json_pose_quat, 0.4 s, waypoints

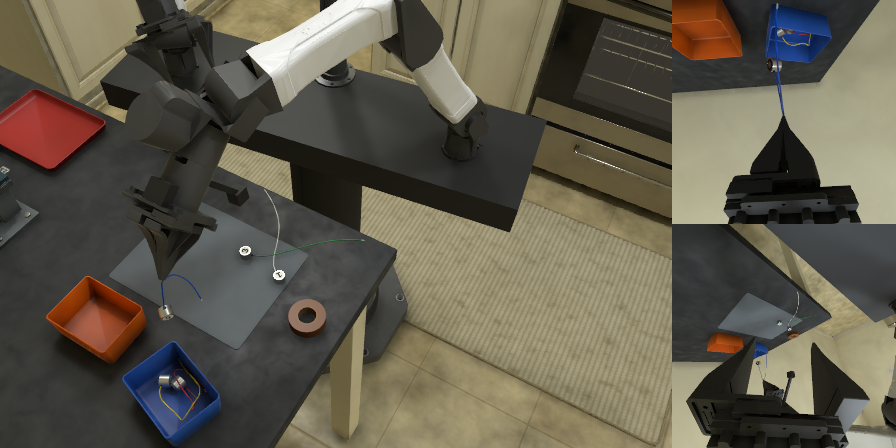R 213 -153 204, 37 51 -78, -56 79 26, 75. L 580 35 211, 81 -9 -57, 10 99 -1, 0. Camera 894 413 876, -56 -25 -79, -40 92 0
{"right": {"position": [0.213, -0.153, 0.204], "rotation": [0.259, -0.245, 0.910, 0.211], "gripper": 0.075}, "left": {"position": [0.580, 0.035, 0.211], "rotation": [0.461, 0.041, 0.886, -0.029], "gripper": 0.000}}

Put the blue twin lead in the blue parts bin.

{"right": {"position": [0.213, -0.152, 0.204]}, "left": {"position": [0.653, 0.023, 0.232], "rotation": [0.518, 0.101, 0.848, -0.057]}}
